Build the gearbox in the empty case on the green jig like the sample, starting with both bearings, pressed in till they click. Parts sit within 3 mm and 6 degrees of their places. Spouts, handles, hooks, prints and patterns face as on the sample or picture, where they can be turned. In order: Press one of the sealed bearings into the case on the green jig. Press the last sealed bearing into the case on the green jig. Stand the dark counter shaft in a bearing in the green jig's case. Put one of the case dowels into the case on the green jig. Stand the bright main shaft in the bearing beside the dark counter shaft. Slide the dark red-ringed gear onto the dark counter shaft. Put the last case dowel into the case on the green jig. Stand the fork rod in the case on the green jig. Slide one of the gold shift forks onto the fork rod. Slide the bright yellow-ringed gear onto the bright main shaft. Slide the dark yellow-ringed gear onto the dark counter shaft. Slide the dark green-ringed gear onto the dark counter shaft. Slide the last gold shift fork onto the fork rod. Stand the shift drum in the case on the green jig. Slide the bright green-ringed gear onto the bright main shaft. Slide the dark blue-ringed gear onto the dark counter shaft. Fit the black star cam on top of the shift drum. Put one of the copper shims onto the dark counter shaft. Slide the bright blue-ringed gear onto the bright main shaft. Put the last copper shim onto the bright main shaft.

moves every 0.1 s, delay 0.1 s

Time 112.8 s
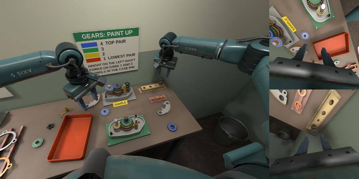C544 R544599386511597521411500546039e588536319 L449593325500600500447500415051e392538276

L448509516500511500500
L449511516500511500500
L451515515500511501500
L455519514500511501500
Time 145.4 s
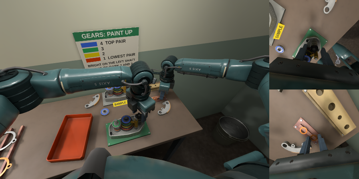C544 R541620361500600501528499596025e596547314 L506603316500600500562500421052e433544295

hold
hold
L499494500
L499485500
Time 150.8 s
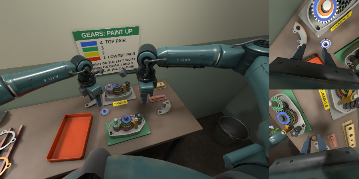C544 R507595331500600501494499600022e582537322 L451613342501600499576499435056e404548284

R466487468499499500500 L499505501
R468493470 L500500500
R470501472
R478508479
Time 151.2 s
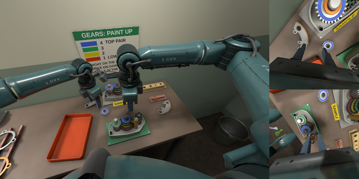C544 R493592318500600500493500600022e567536326 L451614342501600499576499436056e404549284

R489513489
R496511496
hold
hold
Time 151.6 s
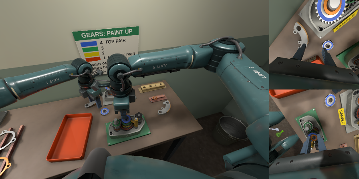C544 R490596315500600500493500600022e564538326 L451614342500600499576499435056e404548284

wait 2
R501500501
L500500501
hold
L501500500
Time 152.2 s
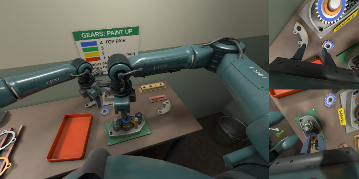C544 R490596316500600500493500600022e564538326 L451614342500600499576499436056e404548284

hold
hold
R500500500501499500500
R502501499
R503502497500498500500
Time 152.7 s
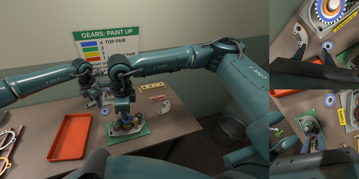C544 R491596315500600500492500600022e564538326 L451614342501600499576499435056e404548284

R503502497500498500500
R503502497500498500500
R503502497500498500500
R502502497
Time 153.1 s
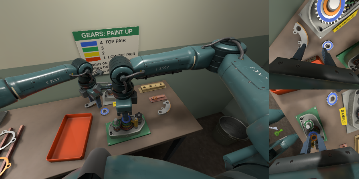C544 R492597314500600500489500599022e566538326 L451614342501600499576499435056e404548284

R501503498500499500500
R500505500
R500505500
R500505500
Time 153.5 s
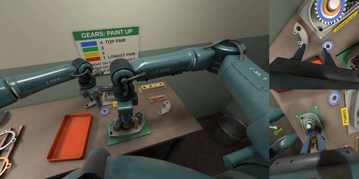C544 R492599314500600500488500599022e566539326 L451614342500600499576499435056e404548284

R500505500
R500504500
R500502500
hold
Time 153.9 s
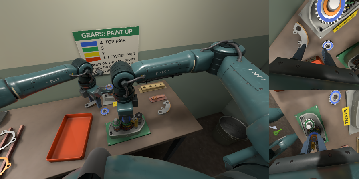C544 R492600314500600500488500599022e566540326 L451614342500600499576499435056e404548284

hold
R500501500500500500513
hold
hold
hold
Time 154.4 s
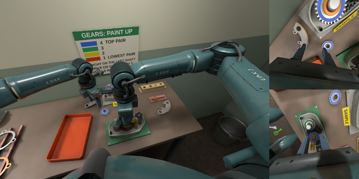C544 R492600314500600500488500599035e566540326 L451614342500600499576499436056e404548284

R500497500
R500490500
R502483503
R507479509
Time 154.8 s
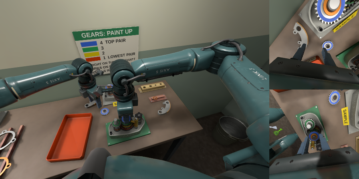C544 R492596314500600500488500599035e566538326 L451614342501600499576499435056e404548284

R515482517
R525493528
R531504537 L502501499
R534512539e533503490 L506501496500499500500
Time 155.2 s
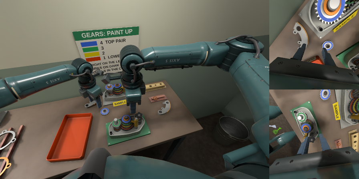C544 R502593325500600500488500599035e577537324 L451614342501600499576499436056e404549284

R533516539 L513502492
R532518538 L522503487
R533520538 L526505484
R531520536 L522503487
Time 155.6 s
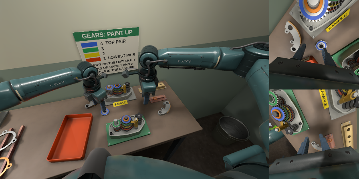C544 R517601342500600500488500599035e588540319 L460616337500600500577499436056e406550285

R529521534 L514502491
R528524532 L506501496
R523524527
R515521519
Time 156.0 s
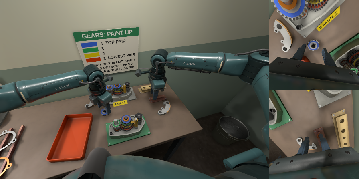C544 R529611355500600500488500599035e592544317 L463617334500600499577499436056e407550286

R507515509
R503508503
hold
hold
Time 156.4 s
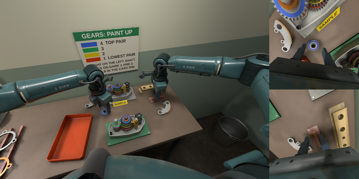C544 R531615358500600500488500599035e592546317 L463616334501600499577499436056e407550286

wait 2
L499506501
L498512502
L499515501
L499514500
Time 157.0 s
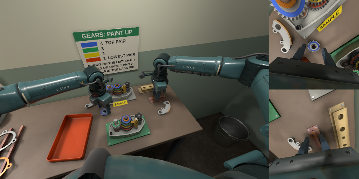C544 R531615358500600501488500599035e592546317 L463619335501600499577499436056e407552286

L500508500
L500503500
hold
hold
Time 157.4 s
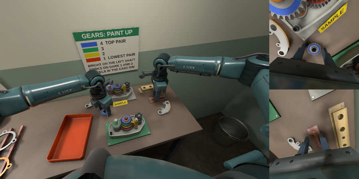C544 R531615358500600501488500599035e592546317 L463623335501600499577499436056e408553286

L500500500500500501460
L500500500500500501460
L500499500500500500460
L500499500500500500460
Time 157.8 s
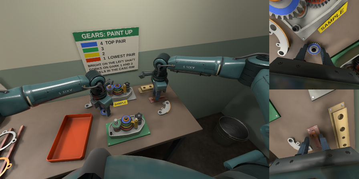C544 R531615358500600501488500599035e592546317 L463623335500600499577500436042e408553286

L500500500500500500490
L500500500500500500490
L500495500500500500490
L500487500
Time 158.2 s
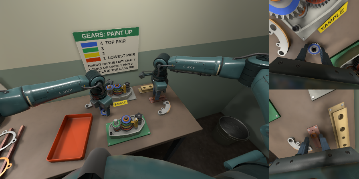C544 R531615358500600500488500599035e592546317 L463622335500600499577500436041e408553286

L502474498500501500500
L504460494
L509452488500501500500
L515455480500502500500
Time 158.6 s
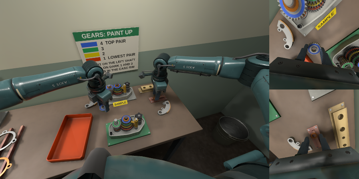C544 R531615358500600500488500599035e592546317 L465607332500600500576500435041e406546286

L522462472
L527472465500501500500
L530483462500501500500
L529491462499502500500
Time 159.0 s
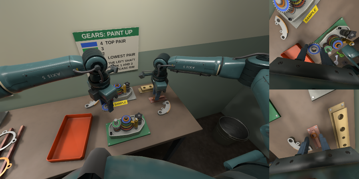C544 R531615358500600500488500599035e592546317 L475594318499600501575501434041e407540287

L523500470
L514509481
L506511492
hold
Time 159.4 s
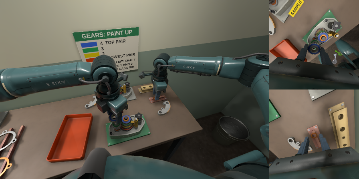C544 R531615358500600500488500599035e592546317 L482596308500600499574500433041e410541288

L501500500
hold
hold
R500501500 L499501500
R500503500 L499504501501500500500
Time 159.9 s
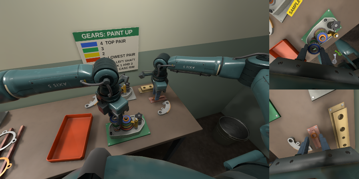C544 R531615358500600501488500599035e592546317 L482597308500600499574500433041e410541288

R500505500 L500505501
R500505500 L500505500
R500505500499500501500 L500506500
R500505500 L500506500
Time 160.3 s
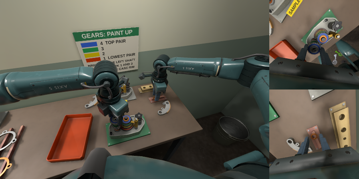C544 R531618358500600500488500599035e592547317 L482599309500600500574500433041e410543288

R500505500500500500500 L500506500
R500505500 L500505500
R500504500 L500505500
R500502500 L500505500
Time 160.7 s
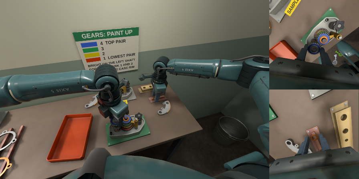C544 R531619358500600500488500599035e591548317 L482601309500600500574500433041e410544288

L500505500
L500506500
L500504500
L500502500
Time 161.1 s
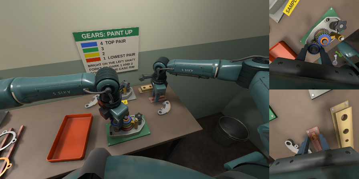C544 R531620358500600500488500599035e591548317 L482604309500600500574500433041e410545288

hold
hold
L500500500
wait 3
R500500500500500500465 L500500500500500500519
hold
hold
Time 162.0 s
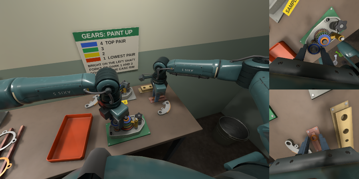C544 R531620358500600500488500599024e591548317 L482604309500600500574500433056e410545288

hold
hold
hold
R500497500 L500497500
R500490500 L500491501
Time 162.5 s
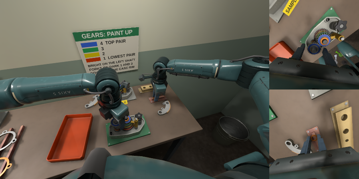C544 R531619358500600500488500599022e591548317 L482603309500600500574500433060e410545288

R496482497 L496483500501500500500
R488473488 L486477499
R479468479 L474475499
R472470473 L461478498
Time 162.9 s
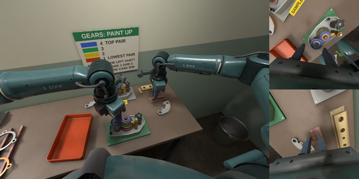C544 R526609353500600500488500599022e591544317 L476595309500600501574501433060e404540285

R468476470 L454482497
R467479468 L451486496
R466481467 L451487497
R466483466 L452489497
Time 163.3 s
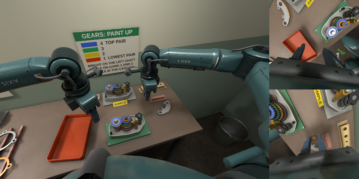C544 R512599340500600500488500599022e584541321 L455588307500600501574501433060e388537273

R466484466e474491510 L452490497
R466486467e471492510 L453492497
R466488467e467494509 L459495498
R466491467e466496508 L471500498
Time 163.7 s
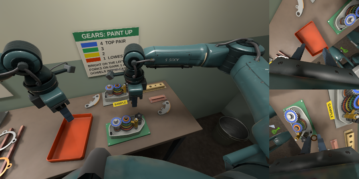C544 R497593325500600500488500599022e572538325 L436585306500600501574501433060e378536259

R467496468e465497506 L483503499
R469503470e466500504 L493503500
R475509476
R486513486 L500500500
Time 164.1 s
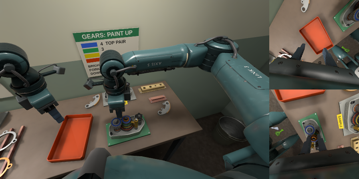C544 R483593312500600500488500599022e557538327 L432585306500600501574501433060e376537256

R494513494
hold
R500502500
hold
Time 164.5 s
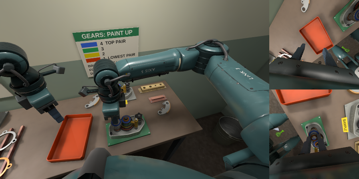C544 R482597311499600500488500599022e555540327 L431585306500600501574501433060e376537256

hold
hold
hold
R499500500
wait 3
R500501499
R500503499501500500500
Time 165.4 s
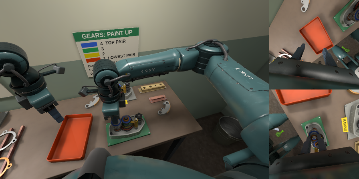C544 R482597311499600500488500599022e555540327 L431585306500600501574501433060e376537256

R500504499
R500505499
R500505500
R500505500
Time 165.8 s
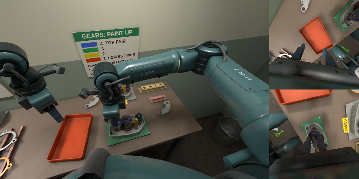C544 R482599311500600501488499599022e555541327 L431585306500600501574501433060e376537256

R500505500
R500506500
R500504500
R500502500
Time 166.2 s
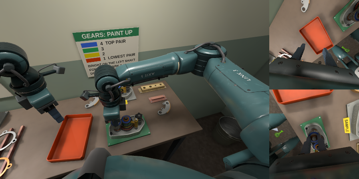C544 R482601311500600501488499599022e555542327 L431585306500600501574501433060e376537256

hold
hold
R500501500500500500525
hold
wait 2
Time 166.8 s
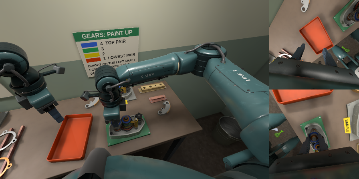C544 R482601311500600501488499599036e555542327 L431585306500600501574501433060e376537256

hold
hold
R500497500
R502491500
